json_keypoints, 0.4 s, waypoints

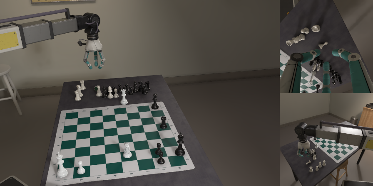R 716 -100 134, 0 0 -100, 93 -36 0, 38, tips 0 -27 146, 23 13 146, -23 13 146. Camera -313 -1170 690, 72 54 -45, 59 -81 -2
{"arm": {"points": [715.4, -99.9, 254.2, 689.0, -89.4, 134.1, 742.6, -110.3, 134.3], "thumb": [0.0, -27.2, 146.2], "index": [23.0, 13.3, 146.4], "middle": [-23.0, 13.3, 146.4]}}

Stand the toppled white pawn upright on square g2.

{"arm": {"points": [715.5, -99.9, 162.3, 688.9, -89.4, 42.3, 742.9, -110.4, 42.4], "thumb": [0.0, -26.6, 145.8], "index": [22.9, 13.9, 146.7], "middle": [-22.9, 13.9, 146.7]}}
